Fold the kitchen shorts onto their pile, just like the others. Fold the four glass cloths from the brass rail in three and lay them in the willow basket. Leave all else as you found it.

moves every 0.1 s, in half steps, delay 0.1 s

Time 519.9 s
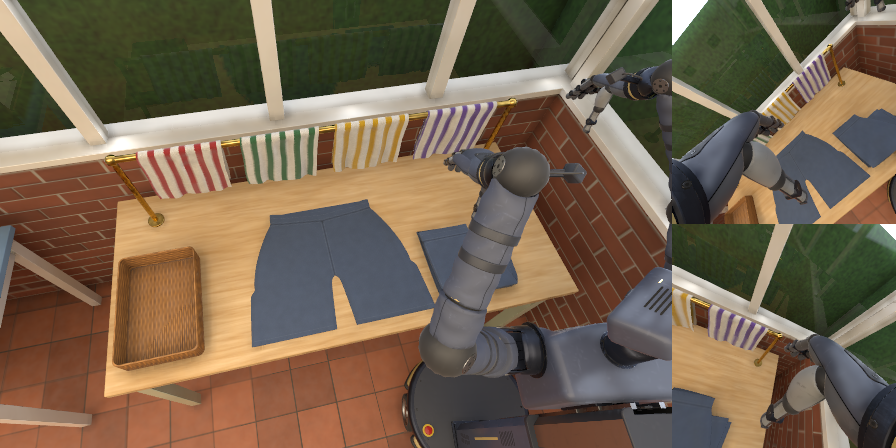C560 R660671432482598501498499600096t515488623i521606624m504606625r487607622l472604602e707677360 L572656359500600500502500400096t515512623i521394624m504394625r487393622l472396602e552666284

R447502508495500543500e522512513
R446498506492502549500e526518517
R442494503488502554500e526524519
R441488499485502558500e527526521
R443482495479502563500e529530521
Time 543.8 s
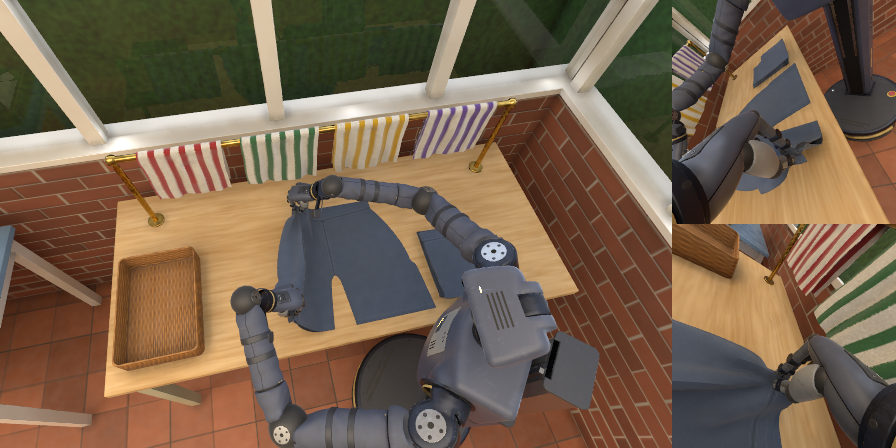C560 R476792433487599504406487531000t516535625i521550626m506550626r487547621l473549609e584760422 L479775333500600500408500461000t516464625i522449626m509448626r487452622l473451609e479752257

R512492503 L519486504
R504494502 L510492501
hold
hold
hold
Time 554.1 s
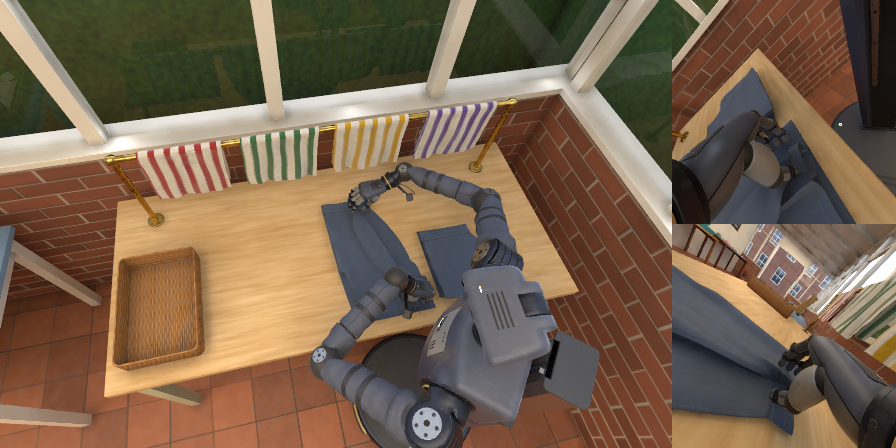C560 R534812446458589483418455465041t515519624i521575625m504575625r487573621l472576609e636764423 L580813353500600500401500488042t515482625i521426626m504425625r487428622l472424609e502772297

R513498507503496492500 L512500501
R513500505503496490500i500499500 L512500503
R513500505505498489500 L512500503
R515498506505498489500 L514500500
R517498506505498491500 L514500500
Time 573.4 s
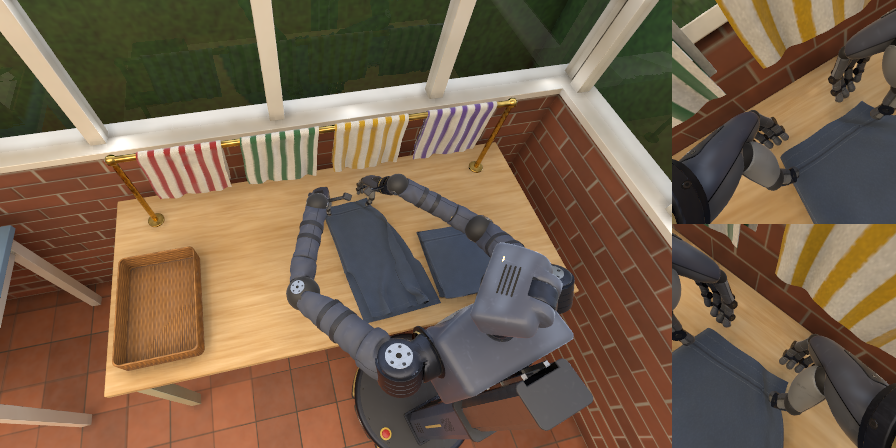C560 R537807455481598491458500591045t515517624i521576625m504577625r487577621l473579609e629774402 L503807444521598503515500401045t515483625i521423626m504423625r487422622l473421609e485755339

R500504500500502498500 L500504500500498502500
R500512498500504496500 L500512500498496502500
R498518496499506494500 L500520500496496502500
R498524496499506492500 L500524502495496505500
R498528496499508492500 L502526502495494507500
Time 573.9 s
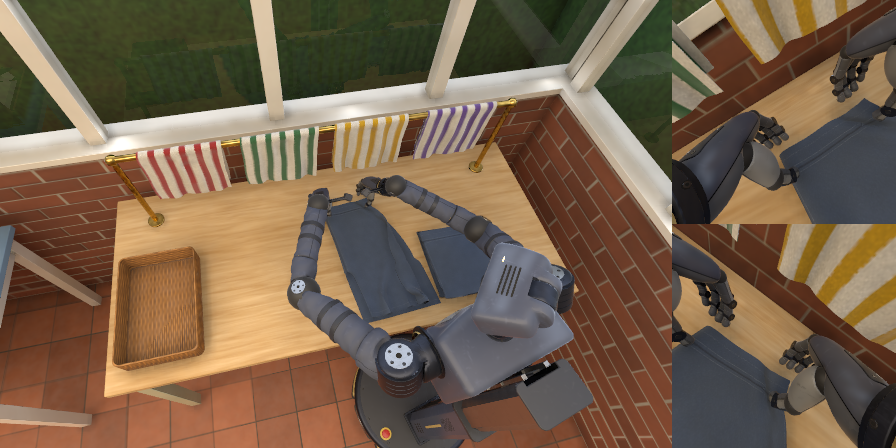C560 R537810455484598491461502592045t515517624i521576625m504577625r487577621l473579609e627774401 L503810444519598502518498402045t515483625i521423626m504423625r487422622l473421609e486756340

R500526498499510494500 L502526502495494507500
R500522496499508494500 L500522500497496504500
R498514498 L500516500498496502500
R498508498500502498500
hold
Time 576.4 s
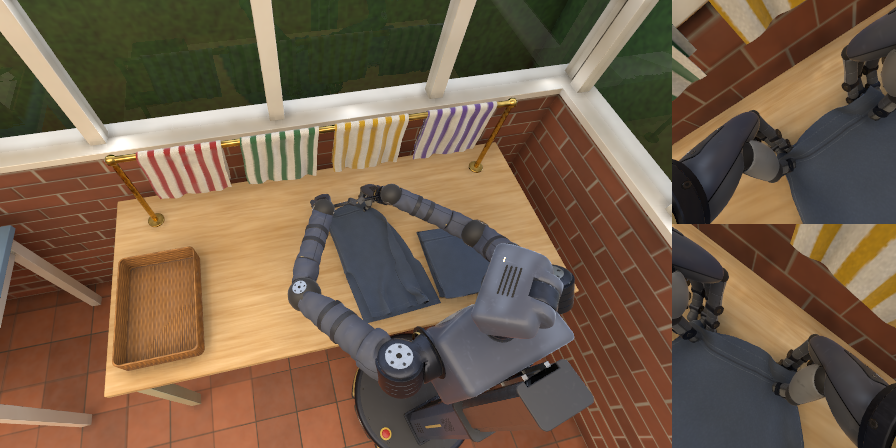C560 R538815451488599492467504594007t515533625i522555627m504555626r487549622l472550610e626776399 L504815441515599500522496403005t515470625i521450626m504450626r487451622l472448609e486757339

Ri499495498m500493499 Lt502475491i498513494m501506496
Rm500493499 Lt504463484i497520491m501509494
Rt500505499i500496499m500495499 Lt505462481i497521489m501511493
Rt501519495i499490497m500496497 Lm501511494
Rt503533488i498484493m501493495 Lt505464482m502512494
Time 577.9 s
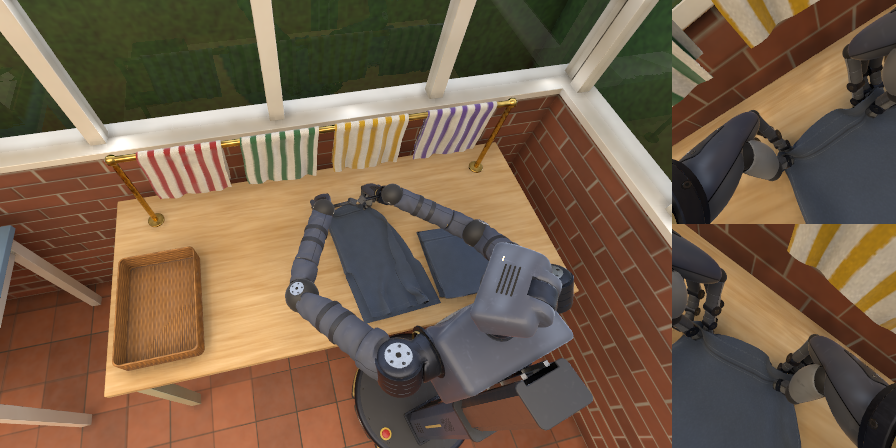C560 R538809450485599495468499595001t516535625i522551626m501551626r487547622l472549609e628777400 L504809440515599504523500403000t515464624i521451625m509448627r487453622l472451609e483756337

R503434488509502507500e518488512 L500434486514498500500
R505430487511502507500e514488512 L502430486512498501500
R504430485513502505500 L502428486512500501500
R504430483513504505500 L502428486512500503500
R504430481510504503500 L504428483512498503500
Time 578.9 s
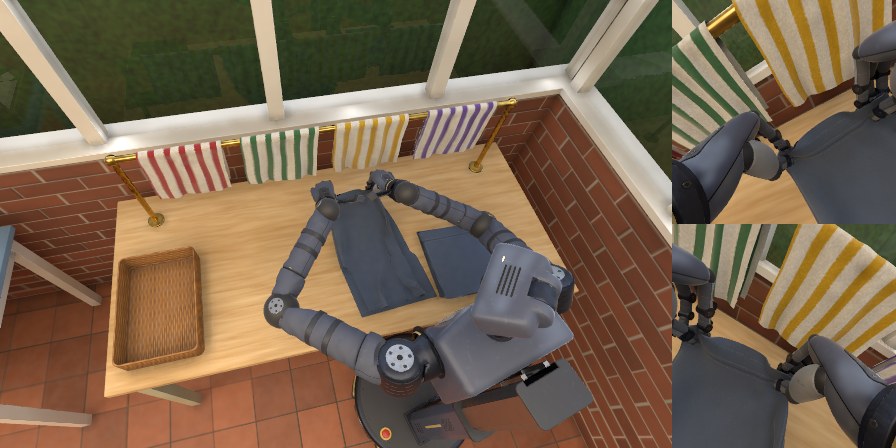C560 R540773441477596517473477594000t516535625i522551626m501551626r487547622l472549609e630770405 L505773432511596527524523406000t515463624i521451625m509448627r487453622l472451609e471746324

R503466488506502501500 L503466490506500501500
R501478492e499488506 L501478494
Rm504488494 L500490496
L502496498500500500500
L502500500
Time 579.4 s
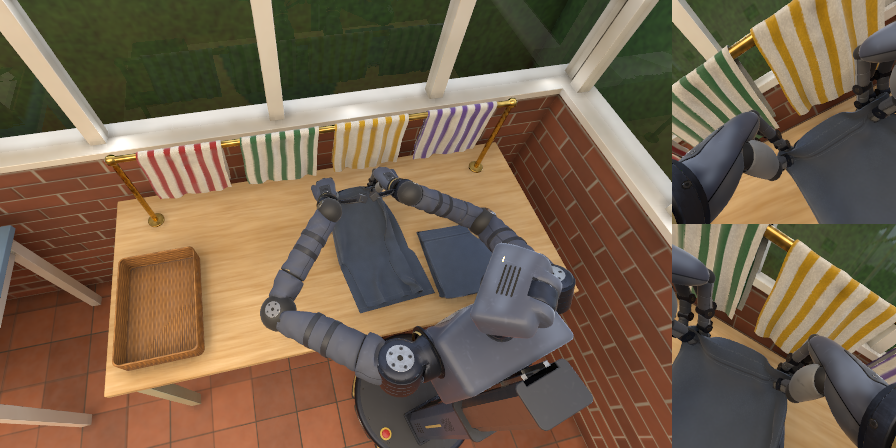C560 R540769440476595519474475593000t516536625i522551626m508552627r487547622l472549609e630768406 L506769430511595529524525406000t515463624i521451625m509448627r487453622l472451609e470744322

hold
hold
hold
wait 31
R502488496502500502500 L502488496502500500500
R503474490504502502500 L503476490506500501500
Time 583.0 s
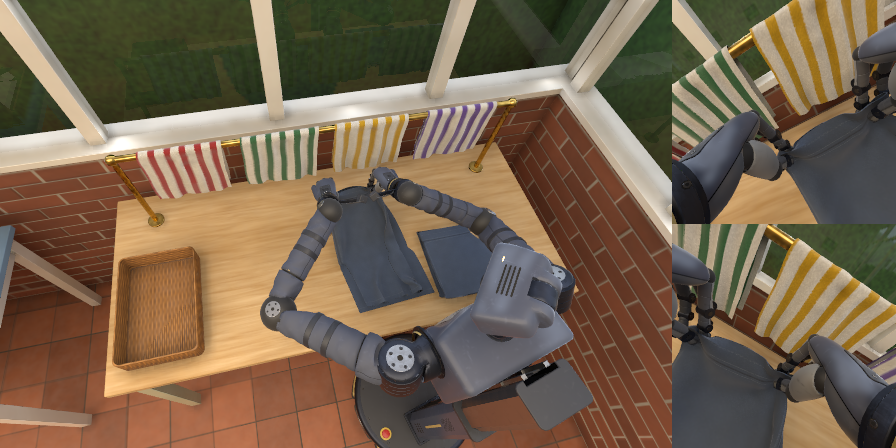C560 R540768440476595520475474593000t515537625i522551626m509553627r487547622l472549609e630768406 L506767430511595530524526407000t515463624i521451625m509448627r487453622l472451609e470744322

R506458483508502503500 L504460483508498501500
R508446479510502503500 L508448479510498503500
R509436477512504503500 L509434477512498503500
R509428475515504504500 L509428477512500503500e488474481
R509424475515502504500 L509424477514500502500e490472485
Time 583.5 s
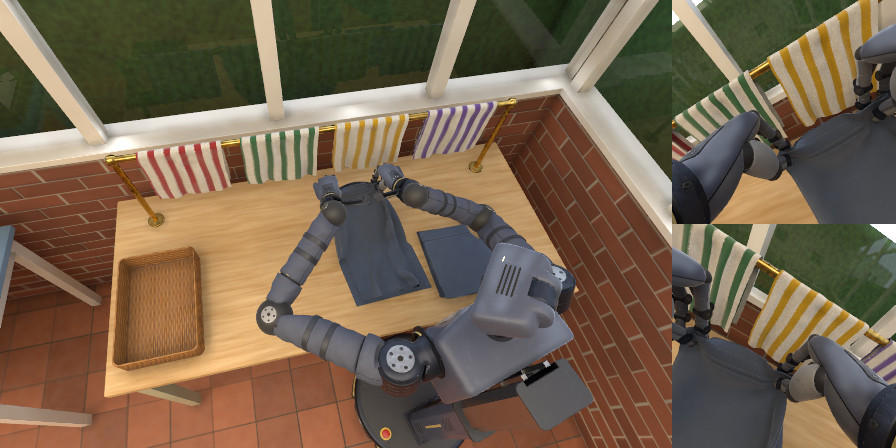C560 R542752434473591531478463590000t515537625i522551626m509553627r487547622l472549609e627763407 L507752425508591540525537410000t515463624i521451625m509448627r487453622l472451609e467740318

R511424476515504504500 L509424477514498502500e493474489
R511424476515504504500 L512424478514498502500
R509424477515504504500e485454512 L510424481515498504500
R508424479513504505500e494436519 L508426481515498504500
R508424481513504505500e494432517 L508424483514500502500
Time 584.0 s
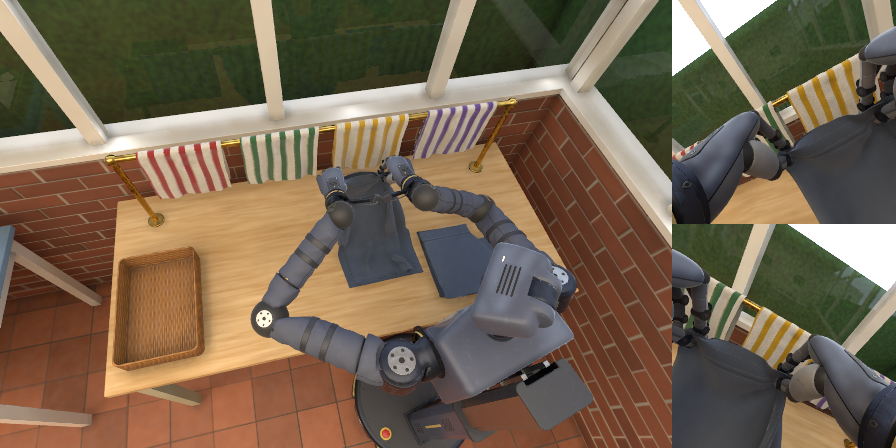C560 R544733429471586543483452586000t515537625i522551626m509553628r487547622l472549609e624751411 L510733420505586551525548416000t515463624i521450625m509447627r487453622l472451609e466734316

R510422483512504503500e493434513 L508424485512500503500
R508422483512502503500e499426512 L508422485510500503500
R508422483510504503500e497426508 L510422487512500501500
R510422485510504503500e497428504 L510422487512500501500
R508422485513504505500e502426502 L508422487512500503500
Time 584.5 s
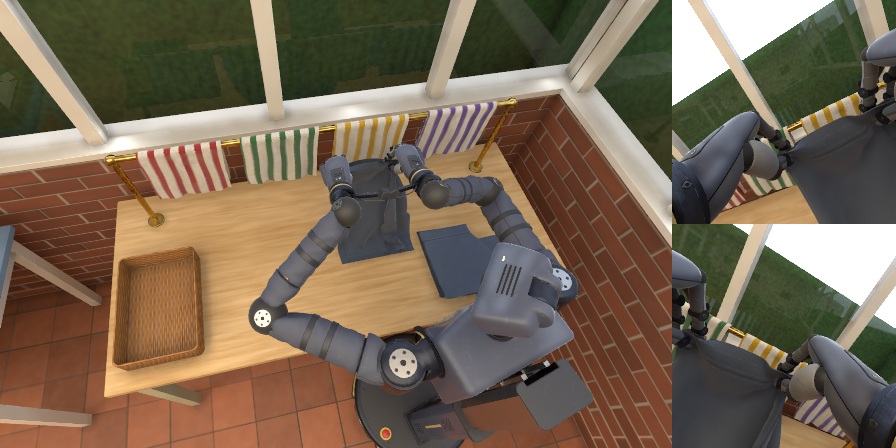C560 R547712425470580552487442581000t515537625i522551626m509553628r487547622l472549609e623732413 L512712417504580561525558422000t515462624i521450625m509447627r487453622l472451609e466726317

R508424487513504505500e500432498 L507424489510500503500
R507428489510504503500e503430496 L507430491510500503500
R507438489508502501500e507438495 L507440493510500503500
R507454491506502501500e505458495 L505454495508500501500
R503468496504502502500 L503466496
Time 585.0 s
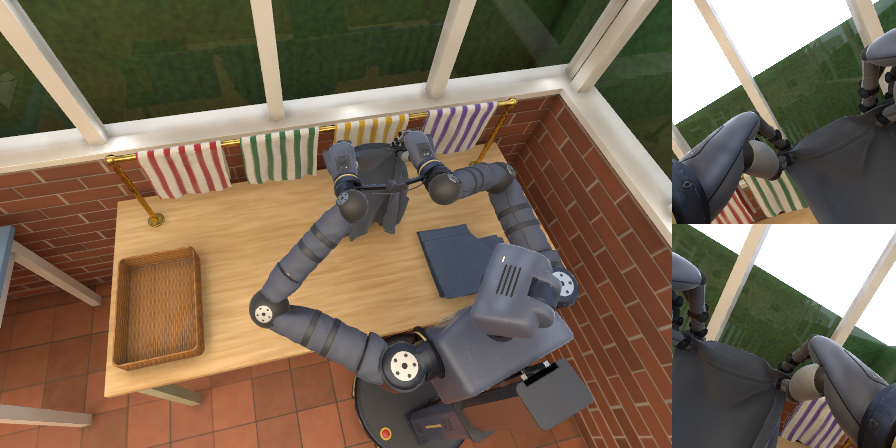C560 R549694422470574561491435575000t515537625i522551626m509553628r487547622l472549609e624716412 L514694415502574568523565428000t515462624i521450625m509447627r487453622l472451609e468720319

R502484498 L502482498502500500500
R500494500502500502500
R500498500
hold
hold
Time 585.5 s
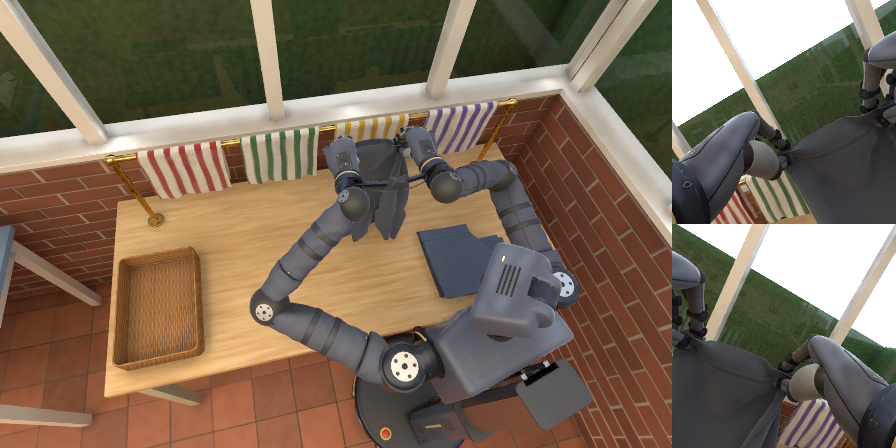C560 R548693423470573561492434575000t515537625i522551626m509553628r487547622l472549609e624715412 L514693415502573568523566428000t515462624i521450625m509447627r487453622l472451609e468719319

hold
R502498498
hold
hold
hold
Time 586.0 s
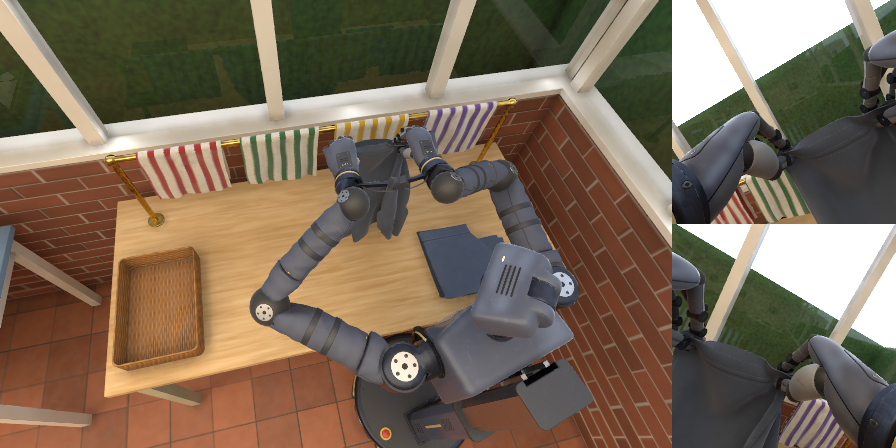C560 R549693422470573561492434575000t515537625i522551626m509553628r487547622l472549609e624715412 L514693415502573568523566428000t515462624i521450625m509447627r487453622l472451609e468719319

hold
hold
hold
hold
hold
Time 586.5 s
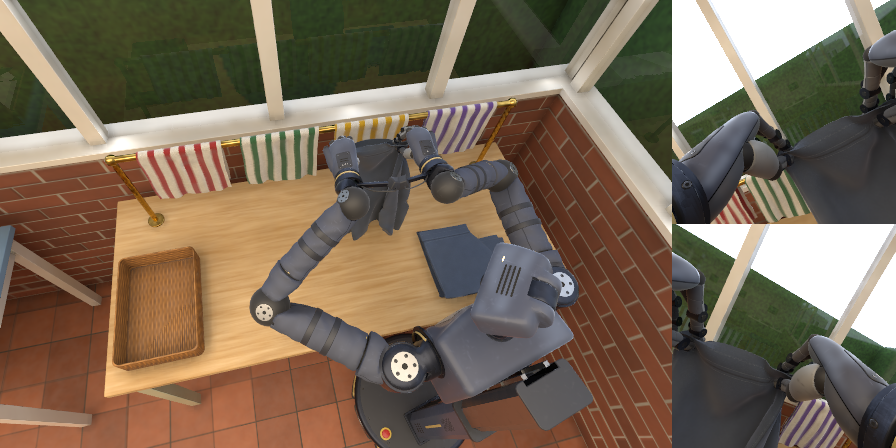C560 R549693423470573561492434575000t515537625i522551626m509553628r487547622l472549609e624715412 L514693415502573568523566428000t515462624i521450625m509447627r487453622l472451609e468719319

hold
hold
hold
hold
hold
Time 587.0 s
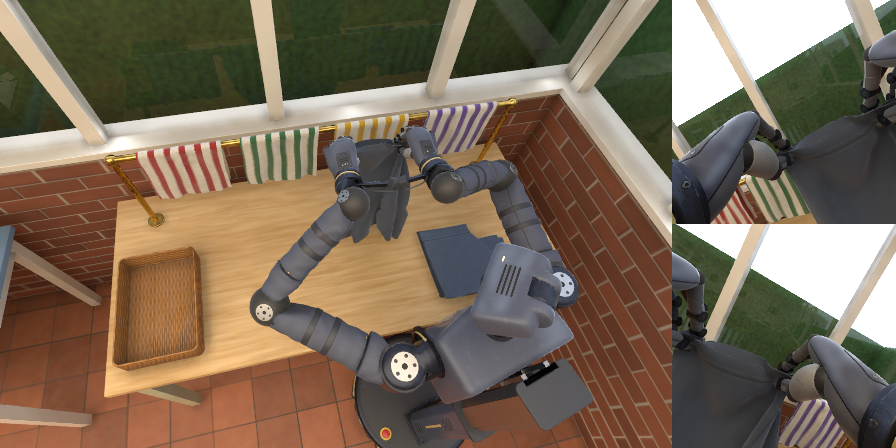C560 R549693422470573561492434575000t515537625i522551626m509553628r487547622l472549609e624715412 L514693415502573568523566428000t515462624i521450625m509447627r487453622l472451609e468719319

hold
hold
hold
hold
hold
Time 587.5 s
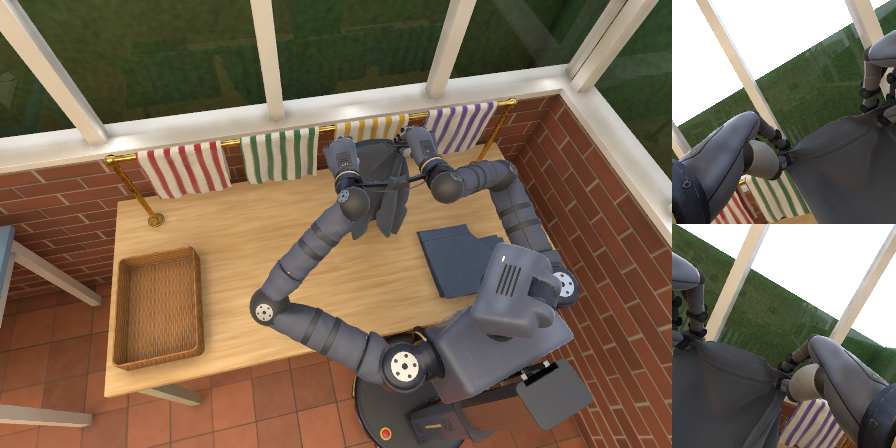C560 R549693422470573561492434575000t515537625i522551626m509553628r487547622l472549609e624715412 L514693415502573568523566428000t515462624i521450626m509447627r487453622l472451609e468719319

hold
hold
hold
hold
hold
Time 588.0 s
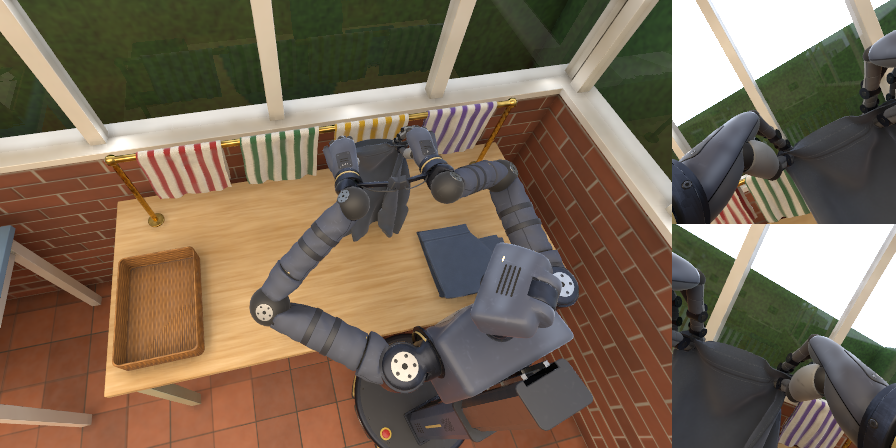C560 R549693422470573561492434575000t515537625i522551626m509553628r487547622l472549609e624715412 L514693415502573568523566428000t515462624i521450626m509447627r487453622l472451609e468719319

hold
hold
hold
hold
hold
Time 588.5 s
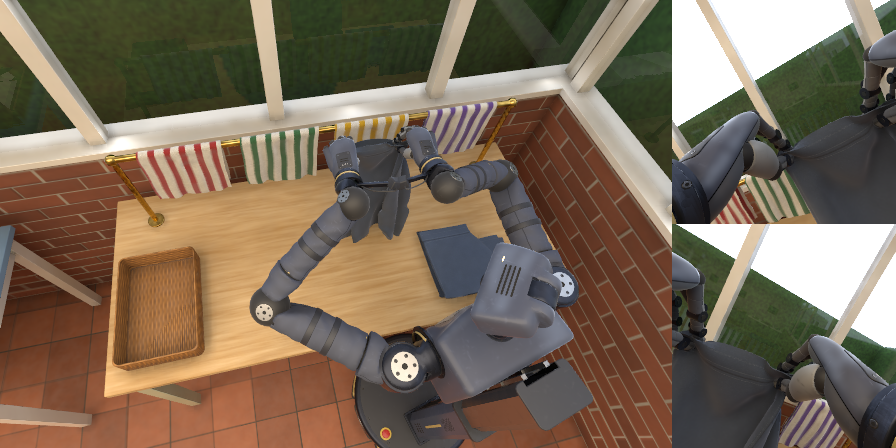C560 R549693422470573561492434575000t515537625i522551626m509553628r487547622l472549609e624715412 L514693415502573568523566428000t515462624i521450626m509447627r487453622l472451609e468719319

hold
hold
hold
hold
hold
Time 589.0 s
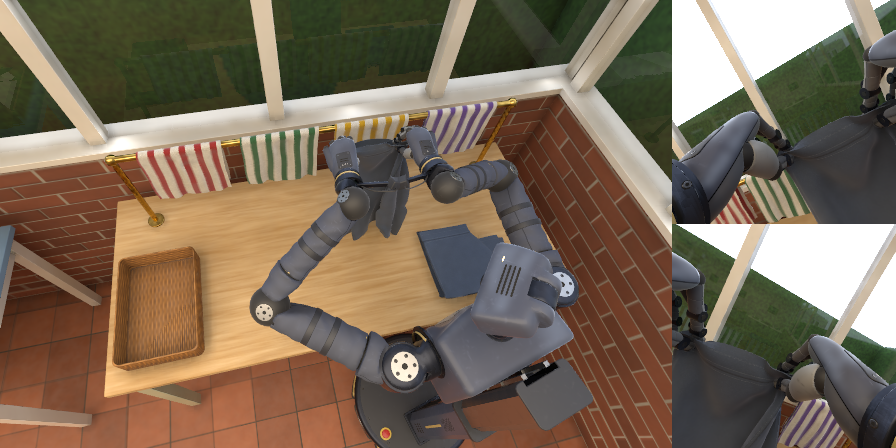C560 R549693422470573561492434575000t515537625i522551626m509553628r487547622l472549609e624715412 L514693415502573568523566428000t515462624i521450626m509447627r487453622l472451609e468719319

hold
hold
hold
hold
hold
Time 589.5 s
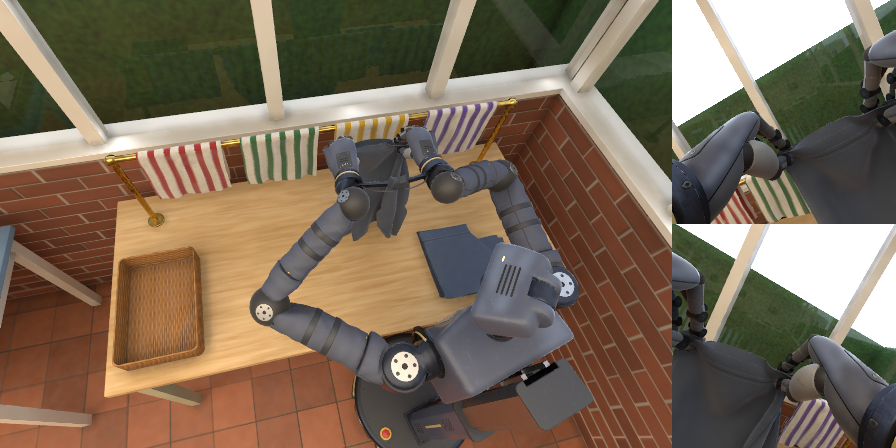C560 R549693422470573561492434575000t515537625i522551626m509553628r487547622l472549609e624715412 L514693415502573568523566428000t515462624i521450626m509447627r487453622l472451609e468719319

hold
hold
hold
hold
hold
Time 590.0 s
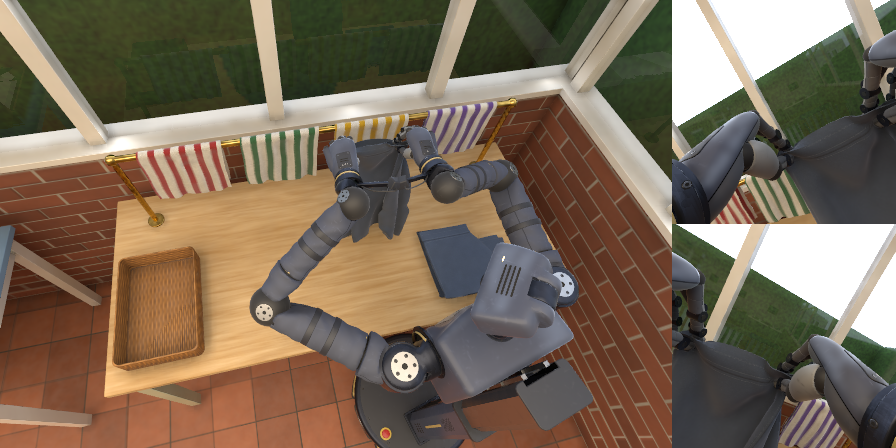C560 R549693422470573561492434575000t515537625i522551626m509553628r487547622l472549609e624715412 L514693415502573568523566428000t515462624i521450626m509447627r487453622l472451609e468719319

hold
hold
hold
hold
hold
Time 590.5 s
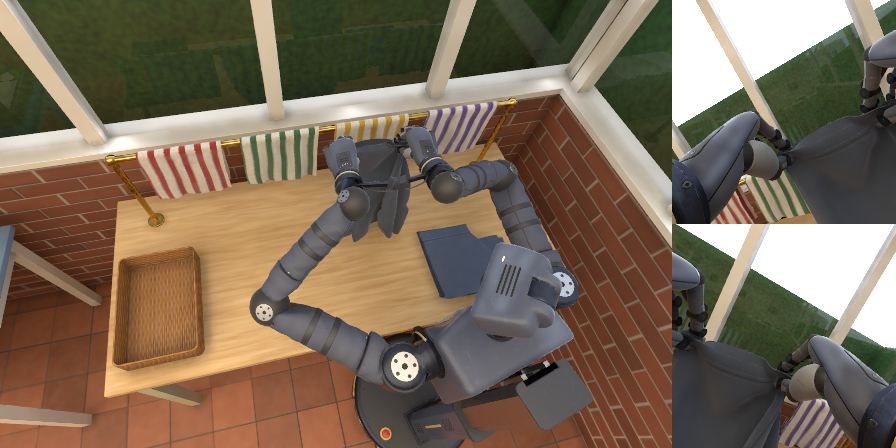C560 R549693422470573561492434575000t515537625i522551626m509553628r487547622l472549609e624715412 L514693415502573568523566428000t515462624i521450626m509447627r487453622l472451609e468719319

hold
hold
hold
hold
hold
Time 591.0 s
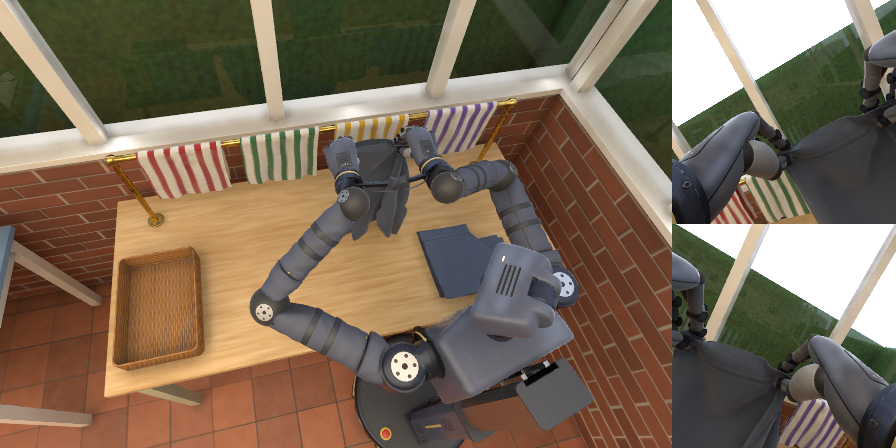C560 R549693422470573561492434575000t515537625i522551626m509553628r487547622l472549609e624715412 L514693415502573568523566428000t515462624i521450626m509447627r487453622l472451609e468719319

hold
hold
hold
hold
hold
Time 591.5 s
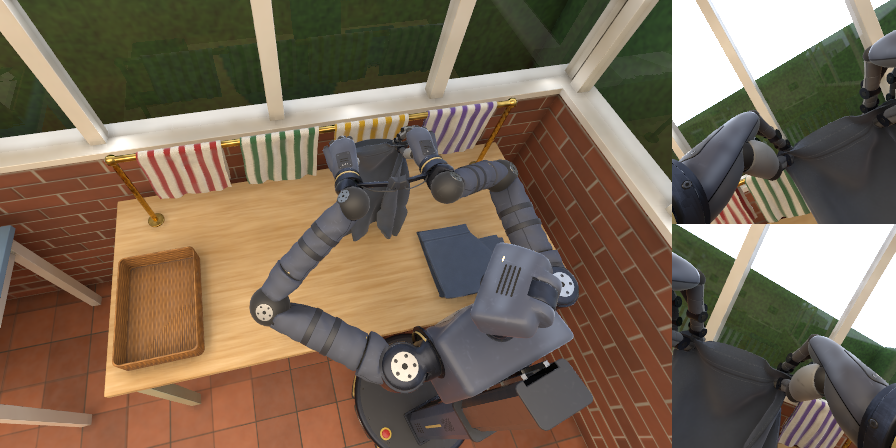C560 R549693422470573561492434575000t515537625i522551626m509553628r487547622l472549609e624715412 L514693415502573568523566428000t515462624i521450626m509447627r487453622l472451609e468719319

hold
hold
hold
hold
hold
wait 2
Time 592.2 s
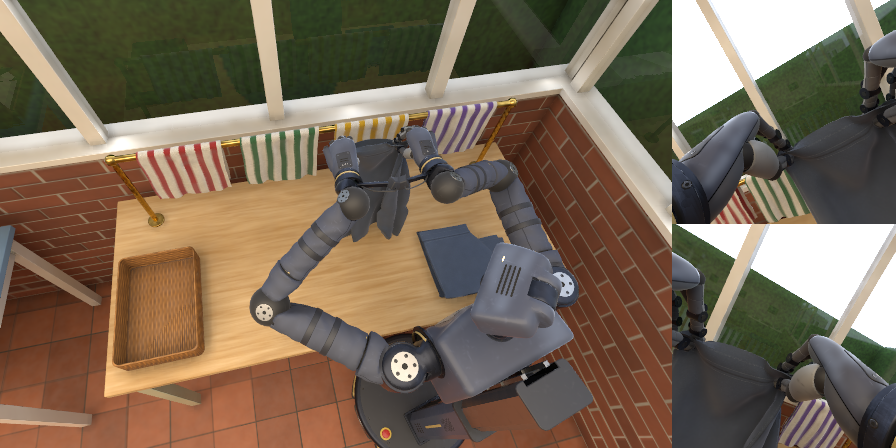C560 R549693422470573561492434575000t515537625i522551626m509553628r487547622l472549609e624715412 L514693415502573568523566428000t515462624i521450626m509447627r487453622l472451609e468719319

hold
hold
hold
hold
hold
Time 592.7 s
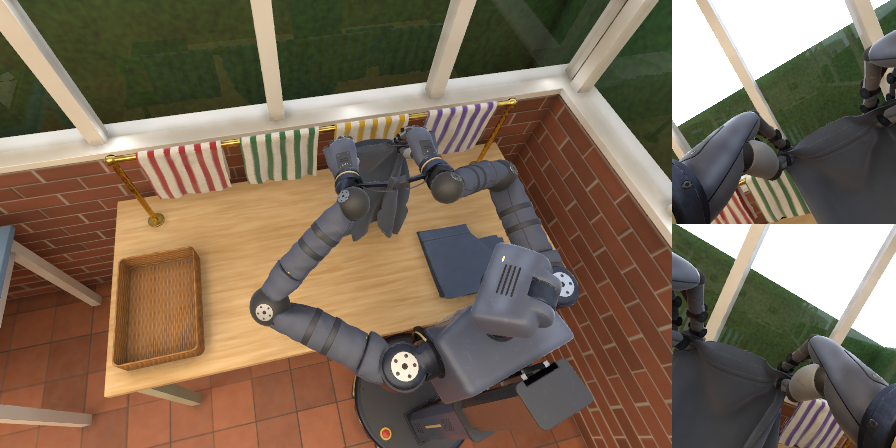C560 R549693422470573561492434575000t515537625i522551626m509553628r487547622l472549609e624715412 L514693415502573568523566428000t515462624i521450626m509447627r487453622l472451609e468719319

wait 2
R502498498500500502500 L500496500500500504500
R502500498498500504500 L502494500499500506500
R502502500497500508500 L502490500499500508500
R502504500497500512500 L504488500497500512500
R500504500498500516500 L504484500498500514500
